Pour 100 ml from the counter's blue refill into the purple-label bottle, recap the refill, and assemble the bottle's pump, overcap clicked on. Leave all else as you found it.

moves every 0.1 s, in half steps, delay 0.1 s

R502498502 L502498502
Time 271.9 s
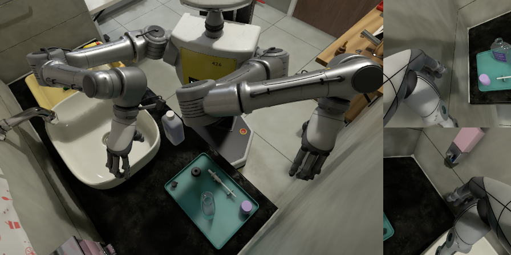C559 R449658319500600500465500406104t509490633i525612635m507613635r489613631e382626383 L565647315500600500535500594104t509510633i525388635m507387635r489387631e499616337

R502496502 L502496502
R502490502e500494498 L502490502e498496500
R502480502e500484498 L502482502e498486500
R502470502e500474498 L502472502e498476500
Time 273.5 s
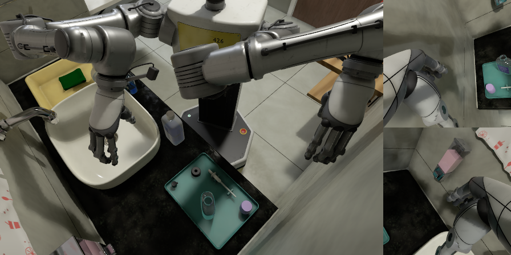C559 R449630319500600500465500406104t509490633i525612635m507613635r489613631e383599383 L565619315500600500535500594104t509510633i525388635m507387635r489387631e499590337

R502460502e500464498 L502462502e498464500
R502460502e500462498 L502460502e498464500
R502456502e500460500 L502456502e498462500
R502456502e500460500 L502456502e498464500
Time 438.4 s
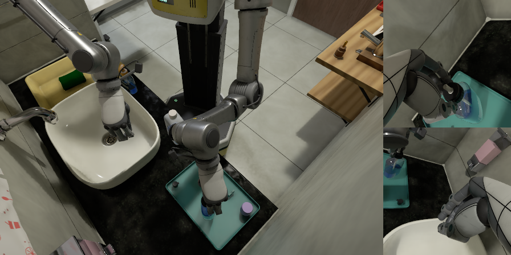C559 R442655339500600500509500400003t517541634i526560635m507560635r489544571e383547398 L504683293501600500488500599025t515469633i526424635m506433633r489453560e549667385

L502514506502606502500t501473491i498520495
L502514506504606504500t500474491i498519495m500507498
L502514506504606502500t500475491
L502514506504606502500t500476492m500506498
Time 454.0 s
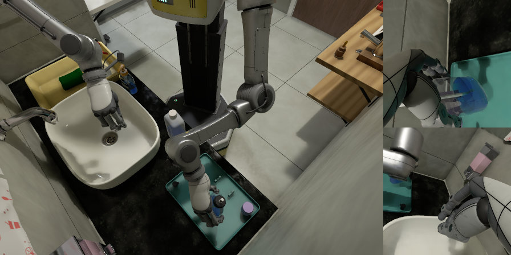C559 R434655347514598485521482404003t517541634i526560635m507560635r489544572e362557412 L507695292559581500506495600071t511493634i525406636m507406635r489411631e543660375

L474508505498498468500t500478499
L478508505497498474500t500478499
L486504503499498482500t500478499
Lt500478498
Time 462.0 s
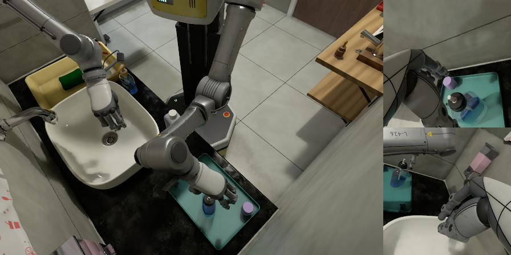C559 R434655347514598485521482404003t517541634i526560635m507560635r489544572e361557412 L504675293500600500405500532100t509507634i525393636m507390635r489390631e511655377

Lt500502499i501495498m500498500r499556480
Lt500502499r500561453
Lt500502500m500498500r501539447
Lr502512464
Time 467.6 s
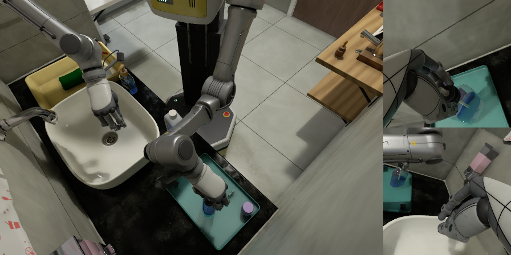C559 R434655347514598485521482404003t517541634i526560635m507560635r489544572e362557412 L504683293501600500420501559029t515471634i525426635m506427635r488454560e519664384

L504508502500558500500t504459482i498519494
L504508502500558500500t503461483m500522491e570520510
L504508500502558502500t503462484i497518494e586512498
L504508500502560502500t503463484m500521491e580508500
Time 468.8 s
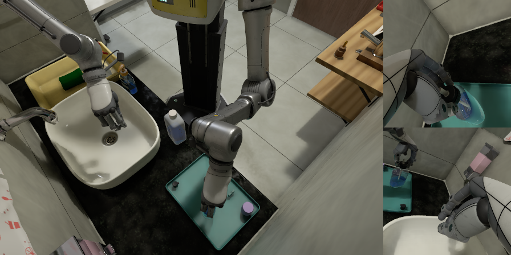C559 R434655347514598485521482404003t517541634i526560635m507560635r489544572e362557412 L505683293501600500531500595029t515472634i526427635m507427635r488454560e557666385

L504510502500558502500t503462485
L504512500502558502500t503462485
L502514500502558500500t503462485
L502516502502558500500t503462485
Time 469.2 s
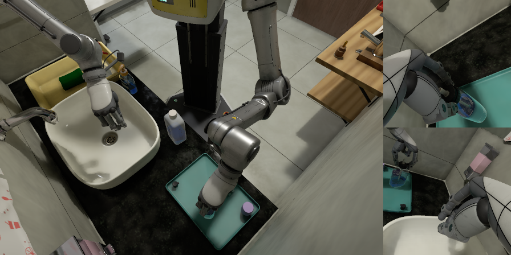C559 R434655347514598485521482404003t517541634i526560635m507560635r489544572e362557412 L505683293501600499564501577029t515472634i526427635m507427635r488454560e565662382

L504518500502558502500t503462484
L504518500504556502500t503462484
L504518502504552500500t504462484i498517495
L502518502502548500500t505460484m499521492
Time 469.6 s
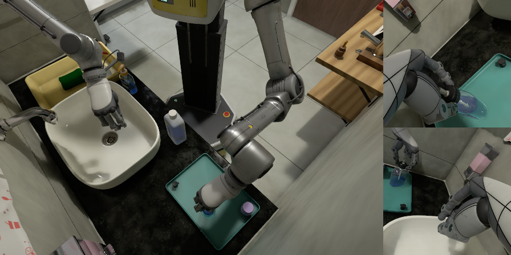C559 R434655348514598485521482404003t517541634i526560635m507560635r489544571e362557412 L505684293500600499589501545029t515472634i526427635m507427635r488454560e571654376

L502518502502546500500t505460483i497518494
L502518502502542500500t505460483i497518494
L502518502502538500500t505460483
L502518502502526500500t505459482
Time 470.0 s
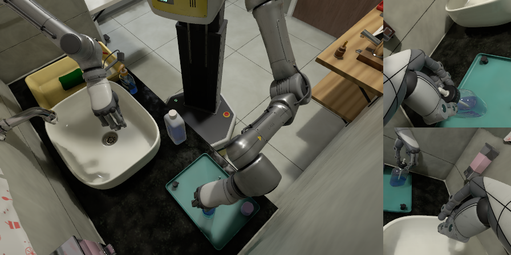C559 R434655348514598485521482404003t517541634i526560635m507560635r489544572e362557412 L505684293500600499599501514029t515472633i525427635m506427635r488454560e571647369

L502518502502514498500t505459482i498519494m500521491
Lt505459482
Lt505459482m499522491
Lt505458482
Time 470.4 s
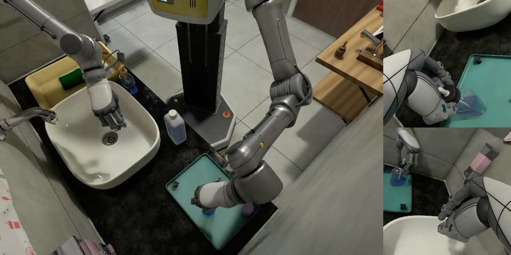C559 R434655347514598485521482404003t517541634i526560635m507560635r489544572e362557412 L505684292500600499600500502029t515472633i526427635m507428634r488454560e570645367

L502518504502500500500t505459482
L502520504t505459482
L502522504502506498500t505459482
L500520504502514498500t505459482
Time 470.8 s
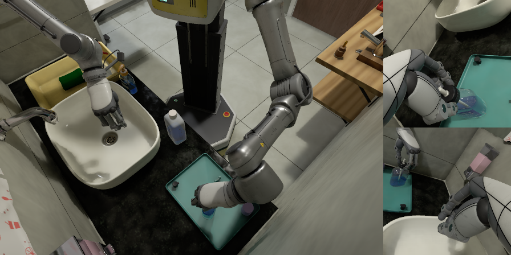C559 R434655348514598485521482404003t517541634i526560635m507560635r489544572e362557412 L505684293499600499600501503028t515472633i526427635m505428634r488454560e570645366

L500520502502518498500t505459482
L502520504502520500500t505459482
L502520504502520500500t505459482
L502520506502520498500t505459482m501520492
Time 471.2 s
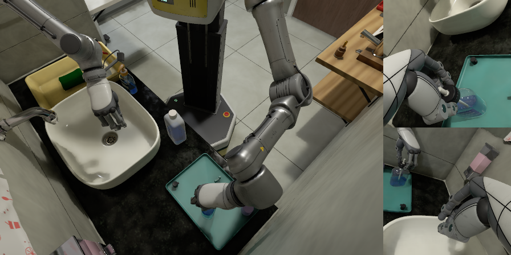C559 R434655347514598485521482404003t517541634i526560635m507560635r489544572e362557412 L505684292499600499600501492028t515472633i526426635m504429634r488454560e569643364

L502518506502516498500t505459482
Lt505460482
Lt505460483
Lt505460483
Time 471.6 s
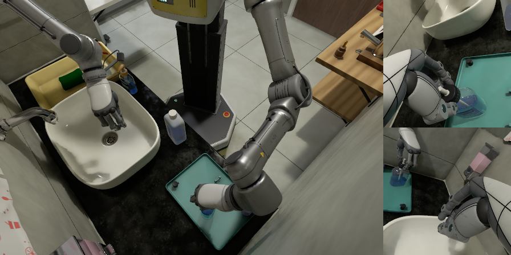C559 R434655347514598485521482404003t517541634i526560635m507560635r489544572e362557412 L505684292499600500598501482028t515471633i526426635m505429634r488454560e567641362

L504518506500502498500t505460483
L504516506t505460483i497519494
L504510504t505460483
L504502504t505460483
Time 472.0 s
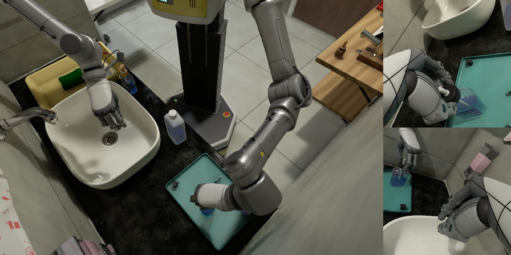C559 R434655347514598485521482404003t517541634i526560635m507560635r489544572e362557412 L505684292499600499598501482028t515471633i525426635m505429634r488454560e567641362

L502492502502498498500t505460483
L502486502500490498500t505460483
L500484502500480500500t505460483
L500488504500472500500t504460483
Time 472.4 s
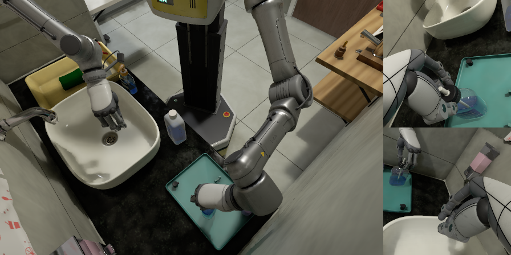C559 R434655347514598485521482404003t517541634i526560635m507560635r489544572e362557412 L505682292500600500599500487028t515471633i525426635m505428635r488454560e569642363

L500492504500464500500t504461483
L500496502498462500500t504461483
L500498502498464500500t504461483
L500502504500472500500t504461484i498519494
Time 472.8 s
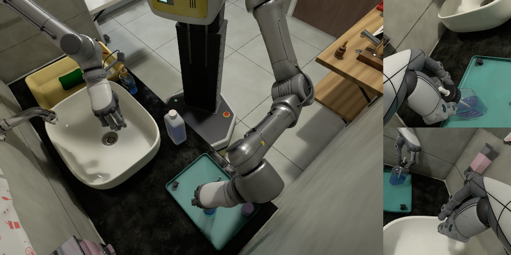C559 R435655347514598485521482404003t517541634i526560635m507560635r489544572e362557412 L505681292500600500599500512028t515471633i525426635m505428635r488454560e572646368

L500506504500484500500t504461484
L500506502498494500500t504462484
L500506502t504462484
L500504502t504462484
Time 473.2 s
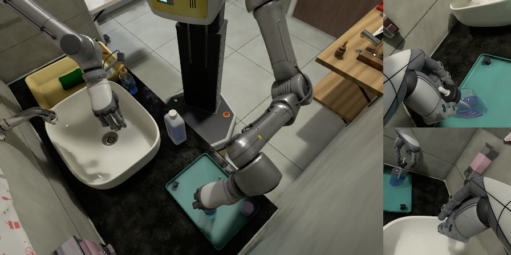C559 R434655347514598485521482404003t517541634i526560635m507560635r489544572e362557412 L505683292500600500597500523028t515472633i526426635m505428635r488454560e573648370

L500500504500500500500t504462484
Lt504462485i497518495
Lt504462485m501519492
Lt504464486i498517495
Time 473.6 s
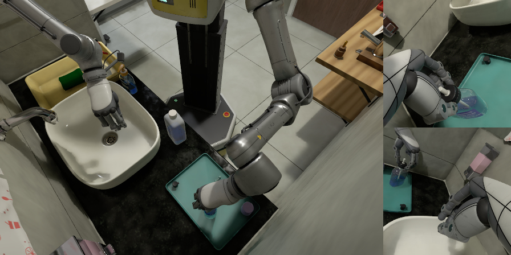C559 R434655347514598485521482404003t517541634i526560635m507560635r489544572e362557412 L505683293500600500597500523028t515472633i526426635m505428635r488454560e573648370

Lt502482495i499508498m500509497
L500494502t500499500i500500499m499500500
L498492502t500500499i499499500
L498492502t500500499i500499500m499500500
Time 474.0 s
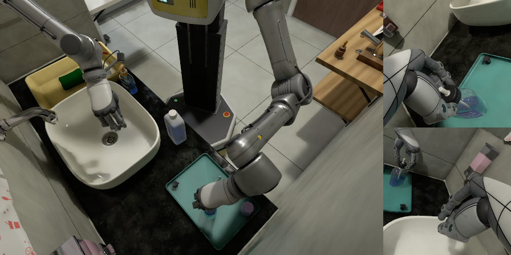C559 R434655347514598485521482404003t517541634i526560635m507560635r489544572e362557412 L505683292500600500597500523031t515474634i526425635m506427635r488454560e573648370

Li500499500m500500499
Lt500501500i500499500m500499499
L500484502t499504500i500495500m500495500r500501501
L500464502500498500500t499507500i500493500m501493500r500502505
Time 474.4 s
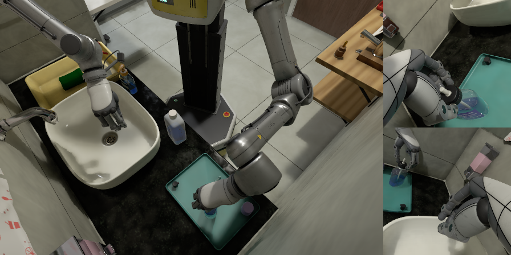C559 R434655347514598485521482404003t517541634i526560635m507560635r489544572e362557412 L505683292500600500597500523033t515474633i526423635m505426635r488454560e573648370

L487450511500490500500t499504501i500495501m501495501r501503507
L469448524500478500500r501502507
L448474539500462500500i499501500r500501506e473536521
L431514550500446500500t500499500i499502500r500500504e454564542
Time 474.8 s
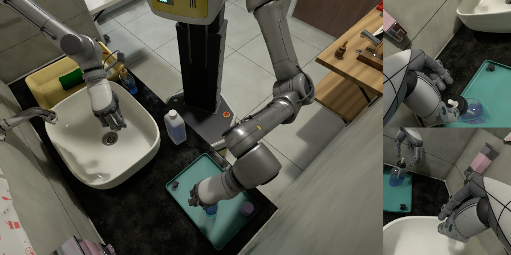C559 R435655347514598485521482404003t517541634i526560635m507560635r489544572e362557412 L501673295500600500594500534045t514480634i526417636m506420636r489457568e572649371

L421544558500438500500i500502500e437578557
L419558560500436500500t500499500
L421566558500436500500
L427570554498436498500m501500500
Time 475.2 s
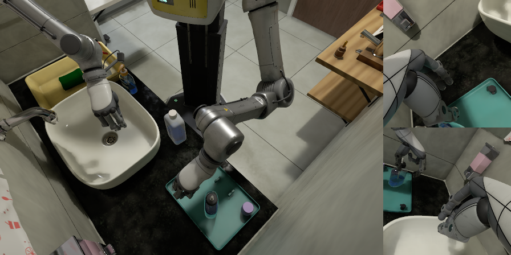C559 R434655347514598485521482404003t517541634i526560635m507560635r489544572e362557412 L486682306499600501570500571043t514479634i526419636m506420636r489457571e558665385

L440564545498444498500
L456552534498458498500
L475536521498476498500
hold
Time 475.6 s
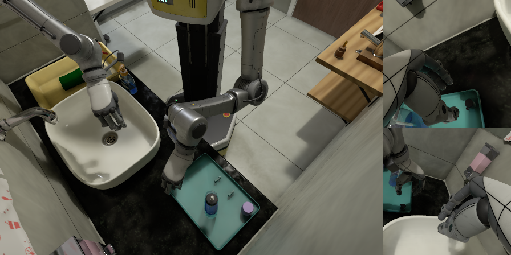C559 R434655347514598485521482404003t517541634i526560635m507560635r489544572e362557412 L474694314500600500541500591043t514479634i526420636m507420636r489457571e544673395

L500504504500498500500
hold
hold
hold
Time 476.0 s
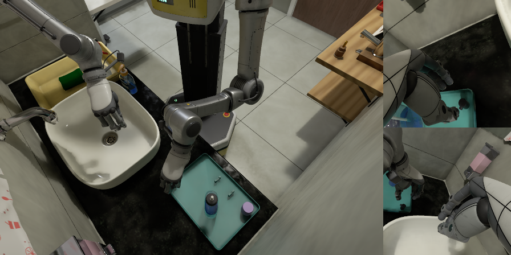C559 R434655347514598485521482404003t517541634i526560635m507560635r489544572e362557412 L474696315500600500539500592043t514479634i526420636m507420636r489457571e544673396

Lt500498500i500503500m500503500
Lt501495500i500506500m500506500
Li500506500
Lt501495500i500506500m500506500
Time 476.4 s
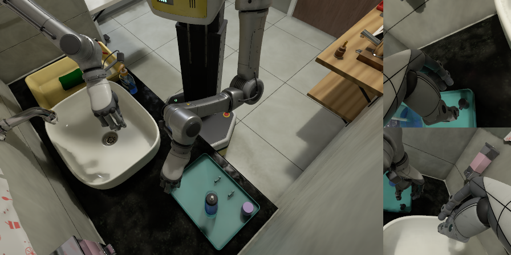C559 R434655347514598485521482404003t517541634i526560635m507560635r489544572e362557412 L474696315500600500539500592036t514476634i526424636m507424636r489457571e544673396

Lt501496500i500505500m500505500
Lt501496500
Lt500499499m500502499
Lt500494499i499504499m499503499r500500499
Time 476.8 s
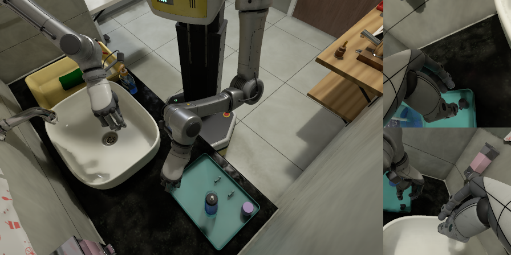C559 R434655347514598485521482404003t517541634i526560635m507560635r489544571e362557412 L474696315500600500539500592025t515471634i526429636m507430636r489457571e544673396

Lt500498500i499500500m499500500r500500501
L500500500i500499500
L500504500m500498500r500500501
L502514502
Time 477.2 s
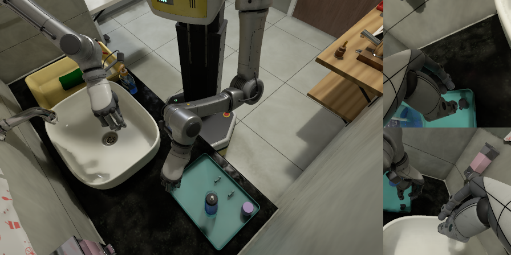C559 R434655347514598485521482404003t517541634i526560635m507560635r489544572e362557412 L474696315500600500539500592022t515469634i525430636m506430635r489457572e544673396

L502526502
L500536502
L500542502
L502542502
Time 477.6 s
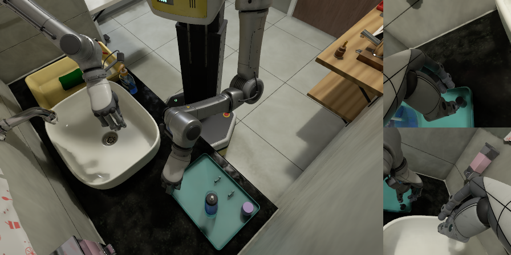C559 R434655347514598485521482404003t517541634i526560635m507560635r489544572e362557412 L474701314500600500539500592023t515469634i526429636m506429635r489457572e544674397

L502536502
L500528502
L500518502
L500508502
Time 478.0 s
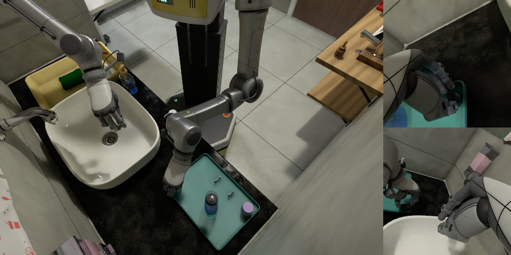C559 R434655347514598485521482404003t517541634i526560635m507560635r489544572e362557412 L474709314500600500539500592023t515469634i526429636m506429635r489457572e544675400

hold
hold
Li500501500
Lt501497500i500504500m500503500
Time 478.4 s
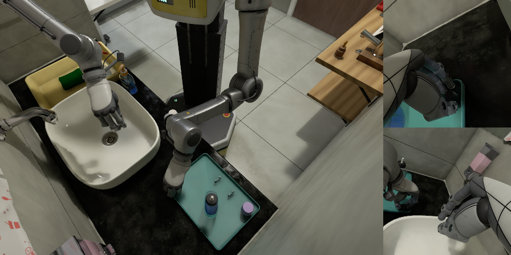C559 R434655347514598485521482404003t517541634i526560635m507560635r489544572e362557412 L474710314500600500539500592023t515469634i526429636m506429635r489457572e544675400

Lt501496500i500505500m500504500
Lt501496500i500506500m500504500
Lt501496500i500506500m500504500
Li500506499m500504500
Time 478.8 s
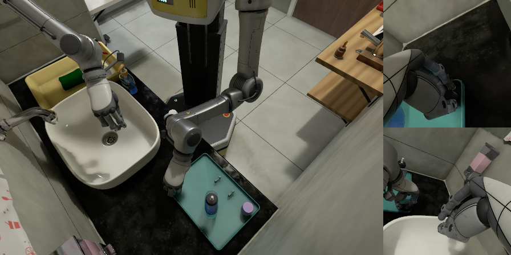C559 R434655347514598485521482404003t517541634i526560635m507560635r489544572e362557412 L474710315500600500539500592016t516466634i526434636m506433635r489457572e544675400

Lt500501500i500500499m500504500
Lt500495499i499504499m500501500
Lt501486496i498507498m500503498r500500497
Lt502484495i498508498m500504497
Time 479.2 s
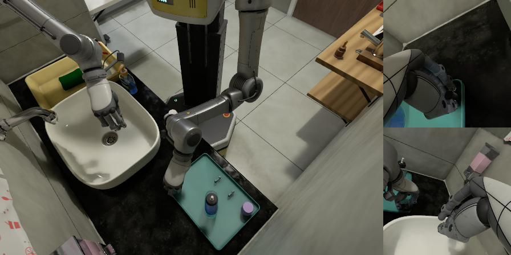C559 R434655347514598485521482404003t517541634i526560635m507560635r489544572e362557412 L474710315500600500539500592014t516466635i526436636m506435636r489457572e544675400

Lt501485495m500505497r500500497
Lt501486495i499509497m500506497r500500497
Lt501486496m500507498r500500497
Lt501486496r500500497
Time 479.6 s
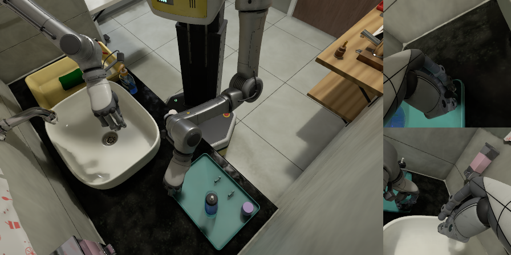C559 R434655347514598485521482404003t517541634i526560635m507560635r489544572e362557412 L474710315500600500539500592012t516464634i526437636m507435635r489457567e544675400

Lt501486496r500499497
Lt501486496r500499497
L502494500t501486496r500499497
L504486500t501486495m500506497r500499497
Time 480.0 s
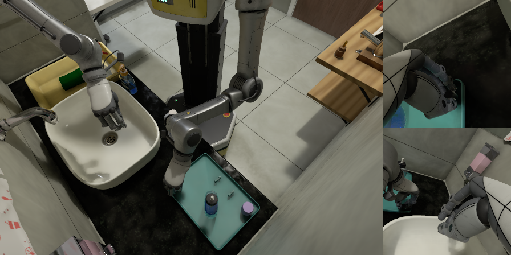C559 R434655347514598485521482404003t517541634i526560635m507560635r489544572e362557412 L474710314500600500539500592012t516464634i527437636m507435635r489456564e544675400

L510464495500502500500t501486495
L523438487500504500500t501486495r500499498
L537420478500506500500t501485495r500498499
L550414469500506500500t501485495
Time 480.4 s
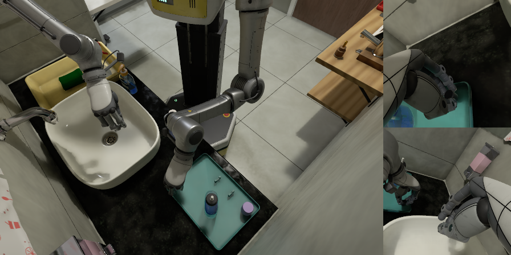C559 R434655347514598485521482404003t517541634i526560635m507560635r489544572e362557412 L476703313500600500540500592012t516464634i527437636m507435635r489455561e546674398

L558412463500506500500t502483495i497509497m499507497
L560414461500508500500t502481494i497510496m499508496
L562416461500508500500t502480493i497511496m499509496
L564418461500508500500t502483495i498510497m500507497
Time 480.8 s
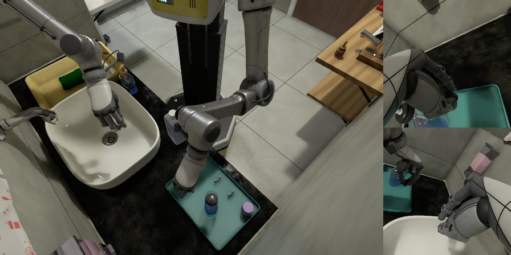C559 R434655347514598485521482404003t517541634i526560635m507560635r489544572e362557412 L489684305500600500545500589011t516464634i526437636m506436635r489453560e555667386

L566422457500506500500t501486496i498508498m500506498
L568428455500506500500t501485495i498509497
L562446461502506500500t501486496
L550466471500506498500t501484495m500507497
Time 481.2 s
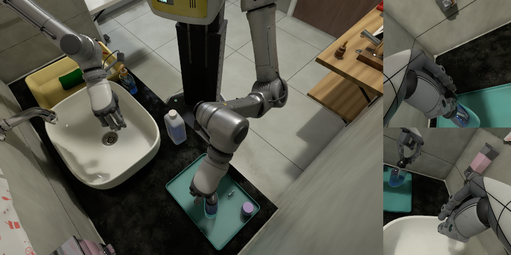C559 R434655347514598485521482404003t517541634i526560635m507560635r489544572e362557412 L503668295500600500550501587012t516464634i526437636m507435635r489453560e563659378

L531484484t502482494i498510496m500508496
L512494495500500500500t502480493i498511496m500509496
Lt502480493
Lt502483495i498509497m499507497
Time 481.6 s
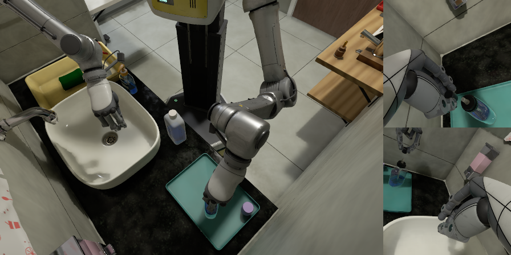C559 R435655347514598485521482404003t517541634i526560635m507560635r489544572e362557412 L508666292500600500551500586011t516464634i526437636m507436635r489453560e566657376

Lt501486496i498508498m499506498
Lt501486496
Lt501486495i498508497
Lt501486496m500506497
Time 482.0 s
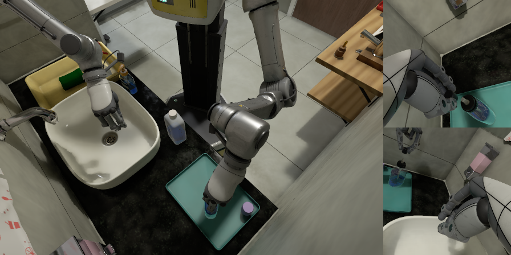C559 R434655347514598485521482404003t517541634i526560635m507560635r489544572e362557412 L508666292500600500551500586012t516464634i526437636m506436635r489453560e566657376

Lt501486496
Lt501486496
Lt501486496
Lt501485496
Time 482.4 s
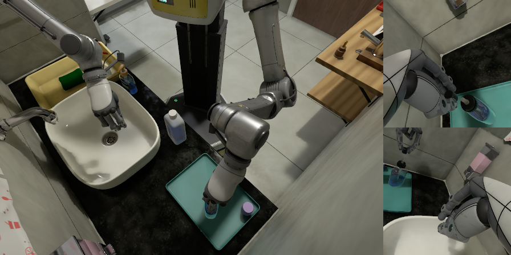C559 R434655347514598485521482404003t517541634i526560635m507560635r489544572e362557412 L508666292500600500551500586012t516464634i526437636m506436635r489453560e566657376

L498498504t501485496
L494504506t501485496
L491510510t501486495
L491518510t501486495
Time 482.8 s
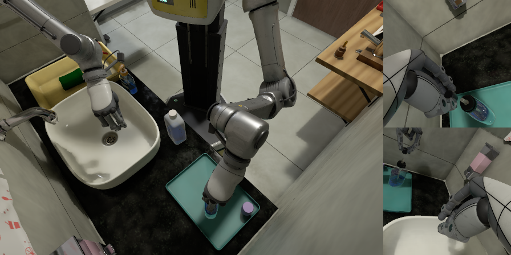C559 R434655347514598485521482404003t517541634i526560635m507560635r489544572e362557412 L507667293500600500551500586012t516464634i526437636m506436635r489453560e565658377

L491524510t501486495
L494524506t501486496
L498520504t501486496
L500514502t501486496
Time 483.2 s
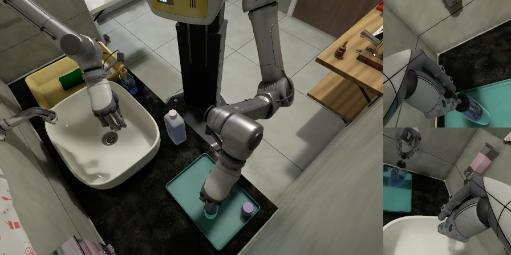C559 R434655347514598485521482404003t517541634i526560635m507560635r489544572e362557412 L506672294500600500551500586012t516464634i526437636m506436635r489453560e565660379

L500510502t501484495
Lt501482494i499509497m500506497
Lt501480493i498510496m500507497
Lt501480493m500508497
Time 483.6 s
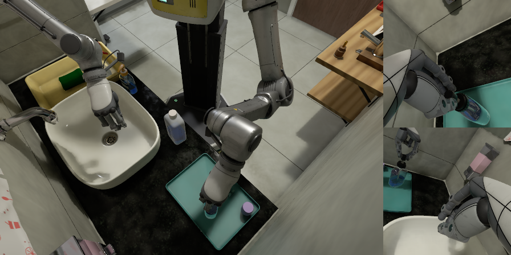C559 R434655347514598485521482404003t517541634i526560635m507560635r489544572e362557412 L506673294500600500551500586011t516464634i526437636m506436634r489453560e565660380

Lt501480493
Lt502476491i498512496m500510496
Lt502471488i497515494m499512494
L502506502t503470487m499513494
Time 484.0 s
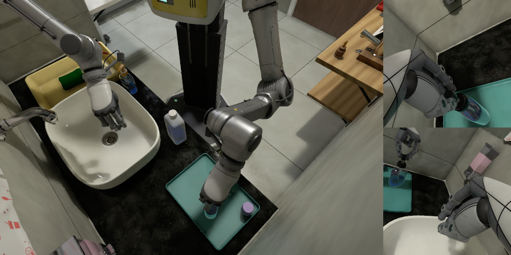C559 R434655347514598485521482404003t517541634i526560635m507560635r489544572e362557412 L506673294500600500551500586011t516464634i526437635m507436634r489453560e565660380

L502512502t502470487i496516494
L500518504t502471488
L500524504t502471488
L502526502t502471488
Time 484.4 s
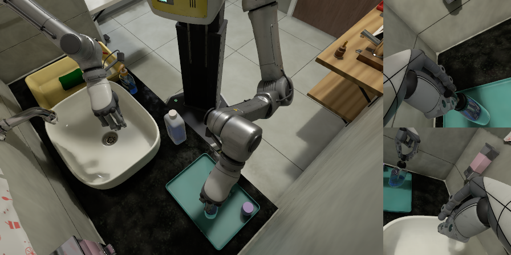C559 R434655348514598485521482404003t517541634i526560635m507560635r489544572e362557412 L506674294500600499551501586010t516463634i526437636m506436634r489453560e565660380

Lt502471488
L500518502t503471488
Lt503471488
Lt503471488
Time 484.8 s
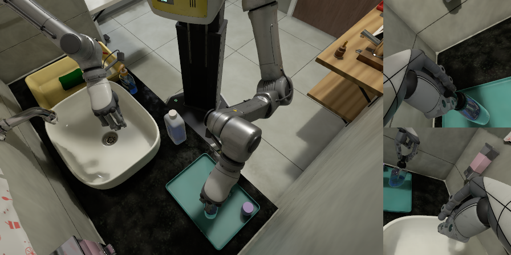C559 R434655348514598485521482404003t517541634i526560635m507560635r489544572e362557412 L506675294500600499551501586010t516463634i526437636m506436634r489453560e565660381

L502516502t502479493i498512496m500509497
L502512502t501494498i499503499m500503499
L502508502t500501500i500499500m500499500
L500506502
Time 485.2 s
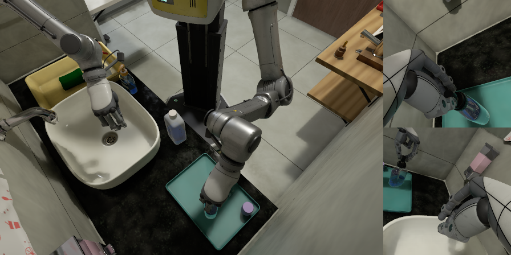C559 R434655347514598485521482404003t517541634i526560635m507560635r489544572e362557412 L506675294500600499551501586011t516464634i526437636m506436634r489453560e565660380

L500502504i500499500m500499500
L500496504t500500499i500499500m500499500
Lt500502500i500496500m500497500
L500492502t499506500i500490499m500492500r500502504
